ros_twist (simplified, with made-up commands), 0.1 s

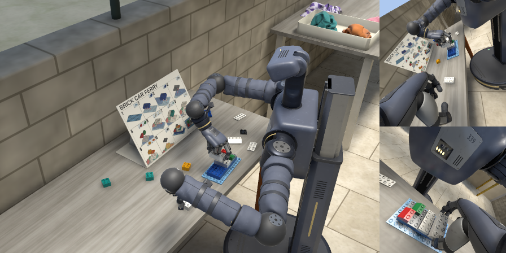R 313 47 92, 0 -1 -100, -96 28 0, 57, tips 15 10 125, 24 82 125, 7 82 125, -10 40 58, -22 41 52. L 359 421 162, 0 0 -100, -17 99 0, 15, tips 17 -26 107, 17 -68 108, 6 -44 74, -10 -40 66, -21 -39 60. Base. Camera 71 1384 1177, 22 -79 -57, -96 -26 0

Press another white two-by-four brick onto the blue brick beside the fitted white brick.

right_twist: {linear: {x: -0.012, y: 0.027, z: -0.061}, angular: {x: 0.00, y: 0.00, z: 0.00}}
right_gripper: {position: 0.042}
right_thumb: {thumb_x: -0.005, thumb_y: -0.021, thumb_z: 0.010}
right_index: {index_x: 0.000, index_y: 0.010, index_z: 0.005}
right_middle: {middle_x: 0.000, middle_y: 0.000, middle_z: 0.000}
right_ring: {ring_x: -0.005, ring_y: 0.008, ring_z: -0.010}
right_little: {little_x: 0.000, little_y: 0.000, little_z: 0.000}
left_twist: {linear: {x: 0.000, y: 0.000, z: 0.000}, angular: {x: 0.00, y: 0.00, z: 0.00}}
left_gripper: {position: 0.015}
left_thumb: {thumb_x: 0.000, thumb_y: 0.000, thumb_z: 0.000}
left_index: {index_x: 0.000, index_y: 0.000, index_z: 0.000}
left_middle: {middle_x: 0.000, middle_y: 0.000, middle_z: 0.000}
left_ring: {ring_x: 0.000, ring_y: 0.000, ring_z: 0.000}
left_little: {little_x: 0.000, little_y: 0.000, little_z: 0.000}
cmd_vel: {linear: {x: 0.000, y: 0.000}, angular: {z: 0.00}}
